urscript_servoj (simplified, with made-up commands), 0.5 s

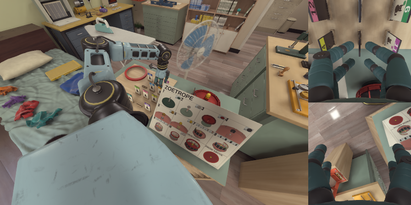R joints 127 55 -105 110 -65 98 144, 418 -215 355, 0 0 -100, 0 100 0, 112, tips 19 -66 131, 19 66 131, -19 66 131, -19 -66 131. L joints 94 89 -108 99 -92 77 37, 401 482 124, 0 0 -100, 90 44 0, 19, tips 18 17 131, 19 -17 131, -19 -17 131, -19 17 131. Torso joints 753. Base. Head 59 54. Camera 91 64 624, 30 50 -81, 85 -52 0
right: servoj([2.2202, 0.9513, -1.8376, 1.9177, -1.1340, 1.7022, 2.5151])
right: rq_move(0)
right: set_thumb([0.019, -0.066, 0.131])
right: set_index([0.019, 0.066, 0.131])
right: set_middle([-0.019, 0.066, 0.131])
right: set_ring([-0.019, -0.066, 0.131])
left: servoj([1.6465, 1.5489, -1.8781, 1.7327, -1.6043, 1.3425, 0.6399])
left: rq_move(213)
left: set_thumb([0.018, 0.017, 0.131])
left: set_index([0.019, -0.017, 0.131])
left: set_middle([-0.019, -0.017, 0.131])
left: set_ring([-0.019, 0.017, 0.131])
set_torso([0.753])
set_base([0.000, 0.000, 0.0000])
set_head([1.0233, 0.9422])

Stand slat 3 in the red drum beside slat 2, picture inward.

left: servoj([1.5612, 1.5021, -1.9247, 1.6826, -1.6110, 1.2105, 0.6406])
left: rq_move(240)
left: set_thumb([0.018, 0.011, 0.131])
left: set_index([0.019, -0.011, 0.131])
left: set_middle([-0.019, -0.012, 0.131])
left: set_ring([-0.019, 0.013, 0.131])
set_base([0.000, 0.000, 0.0004])
set_head([1.0212, 0.9413])
